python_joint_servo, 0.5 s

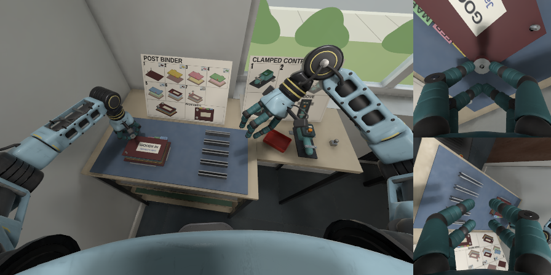R joints 45 53 -35 115 -77 96 124, 390 -145 275, -19 54 -82, -27 78 57, 19, tips 19 -18 131, 19 18 131, -19 18 131, -19 -18 131. L joints 51 46 -59 77 60 -83 -24, 541 327 69, 6 6 -100, -65 76 0, 19, tips 18 17 131, 19 -18 131, -19 -5 127, -19 7 127. Torso joints 821. Base. Camera 125 -2 650, 54 -3 -84, -5 -100 0
right.servo_j([0.779, 0.928, -0.611, 2.010, -1.346, 1.675, 2.170])
right.gripper.move(0.019)
right.move_thumb(0.019, -0.018, 0.131)
right.move_index(0.019, 0.018, 0.131)
right.move_middle(-0.019, 0.018, 0.131)
right.move_ring(-0.019, -0.018, 0.131)
left.servo_j([0.888, 0.806, -1.038, 1.342, 1.050, -1.440, -0.418])
left.gripper.move(0.019)
left.move_thumb(0.018, 0.017, 0.131)
left.move_index(0.019, -0.018, 0.131)
left.move_middle(-0.019, -0.005, 0.127)
left.move_ring(-0.019, 0.007, 0.127)
torso.move(0.821)
base.move(0.000, 0.000, 0.000)

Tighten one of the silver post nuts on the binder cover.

right.servo_j([0.777, 0.931, -0.610, 2.013, -1.346, 1.673, 2.170])
left.servo_j([0.949, 0.833, -1.143, 1.351, 1.199, -1.348, -1.763])
left.gripper.move(0.004)
left.move_thumb(0.018, 0.004, 0.126)
left.move_index(0.019, 0.002, 0.123)
left.move_middle(-0.019, 0.002, 0.124)
left.move_ring(-0.019, 0.000, 0.123)
